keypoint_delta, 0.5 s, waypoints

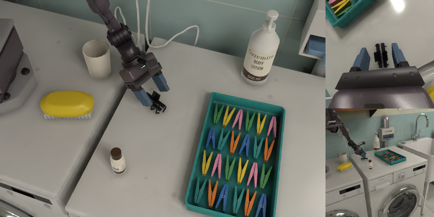R -23 774 618, 48 76 -44, -67 0 -74, 57. Camera 839, 0 81 59, 100 0 0

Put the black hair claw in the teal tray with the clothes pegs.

R499538501499499496505500503
